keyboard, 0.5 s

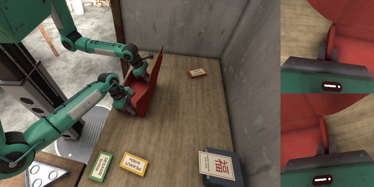R -52 600 371, 45 88 -16, -34 0 -94, 8. L 33 610 590, 48 86 -16, -32 0 -95, 10. Base. Camera 633, -3 78 63, 100 3 0

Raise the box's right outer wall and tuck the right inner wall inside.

R> d2 f13 k1 l2 x1 L> x1
